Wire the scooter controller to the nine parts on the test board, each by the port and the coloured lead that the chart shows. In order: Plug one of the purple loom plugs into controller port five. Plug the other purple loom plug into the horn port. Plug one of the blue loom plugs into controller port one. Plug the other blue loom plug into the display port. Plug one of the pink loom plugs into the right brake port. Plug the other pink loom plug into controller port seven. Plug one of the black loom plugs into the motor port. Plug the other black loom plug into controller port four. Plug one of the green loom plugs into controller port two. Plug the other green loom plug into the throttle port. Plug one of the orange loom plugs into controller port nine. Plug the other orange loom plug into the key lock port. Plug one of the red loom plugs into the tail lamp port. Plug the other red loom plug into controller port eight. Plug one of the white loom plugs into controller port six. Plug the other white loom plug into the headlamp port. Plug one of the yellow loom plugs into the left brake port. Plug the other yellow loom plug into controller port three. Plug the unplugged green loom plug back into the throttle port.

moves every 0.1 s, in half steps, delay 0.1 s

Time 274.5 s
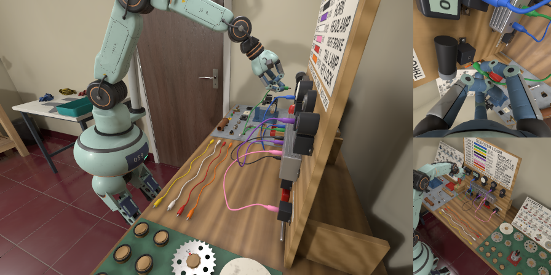C528 R568543425564576491437560549018t500528602i511499643m488500643e445468438

R510504497502502504500
R512504497
R514504497
R514502497
R512502497
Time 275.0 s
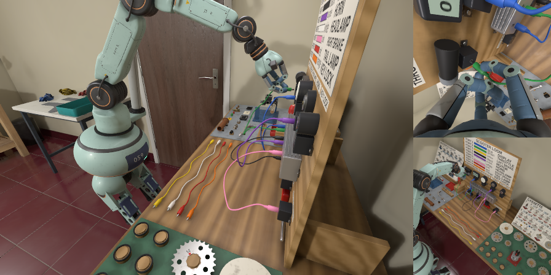C528 R571544424563577491436558551018t500528601i511499643m488500643e449470437

R508500497
hold
R504500498
hold
hold
R504502496514500495500
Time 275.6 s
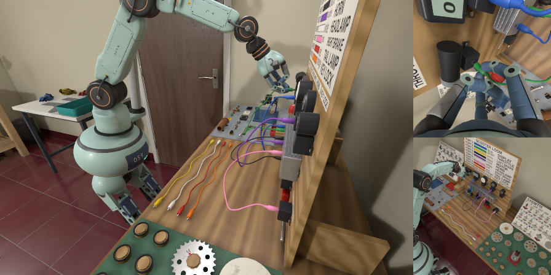C528 R572544423563577491436558551018t500528602i511500643m488502643e450471437

R506502494523502490500
R506500494506500498500
R508498499480500507500
R510500503469500512500
R510500503471500512500
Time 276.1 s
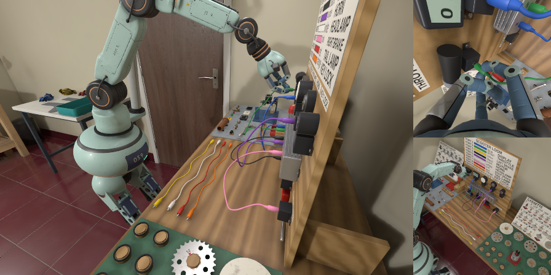C528 R573544423563577492437557552018t500528601i511501643m489503643e450471437

R506500500494500502500
R504500494516500493500
R503500492515500491500
R504500496508500495500
hold
